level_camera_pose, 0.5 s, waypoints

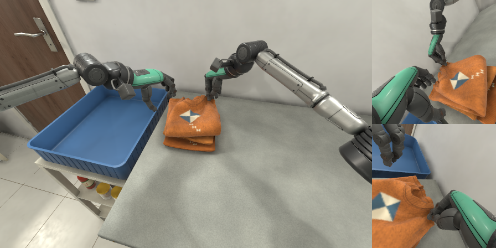R 91 351 511, -6 100 -4, -53 0 85, 0, tips 13 52 122, 22 47 125, 2 52 128, -13 46 122, -27 49 109. L -75 304 431, 23 94 23, -71 33 -62, 63, tips 15 -8 124, 21 -85 126, 4 -86 125, -12 -86 122, -27 -88 109. Base. Head 2 32. Camera 1237, 0 69 72, 100 1 0
R523588378494600496447500585000t500500500i500500500m500500500r500500500l500500500 L481576358523594523429533438063t500500500i500500500m500500500r500500500l500500500 B500500500 E500500

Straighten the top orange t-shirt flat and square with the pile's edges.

Rt508535475i496476487m504483490 L479583367566570527435571474063i501499500 E501501
